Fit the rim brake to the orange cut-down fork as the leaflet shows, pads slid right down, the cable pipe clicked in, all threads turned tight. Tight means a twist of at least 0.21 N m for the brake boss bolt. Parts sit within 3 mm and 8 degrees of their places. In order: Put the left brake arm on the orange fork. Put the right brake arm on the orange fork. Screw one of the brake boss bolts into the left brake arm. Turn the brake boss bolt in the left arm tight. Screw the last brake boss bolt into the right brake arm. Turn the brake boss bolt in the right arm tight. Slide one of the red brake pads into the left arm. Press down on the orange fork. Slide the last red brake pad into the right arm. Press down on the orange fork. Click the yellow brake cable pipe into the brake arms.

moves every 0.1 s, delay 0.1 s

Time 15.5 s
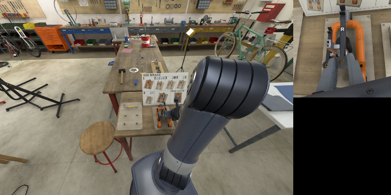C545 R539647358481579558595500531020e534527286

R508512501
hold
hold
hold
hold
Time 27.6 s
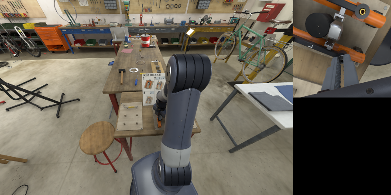C545 R524661356500600501559500419009e526533308

R501501499500556500500
R501501499499556500500
R501501499499557500500
R501501499500556500500
R501501498500555500500
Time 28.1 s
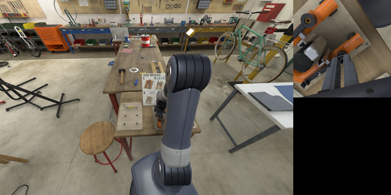C545 R524661356500600500459500409009e526533308

R501501498500556500500
R501501498499556500500
R501501498499555500500
R501501498499556500500
R500501498500555499500
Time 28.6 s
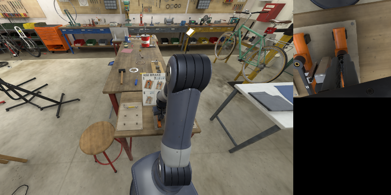C545 R524661356500600501401500488009e526533308

R500501498500556499500
R500500498500555500500
R500500498499557501500
R500500498500557501500
R500500498500556500500
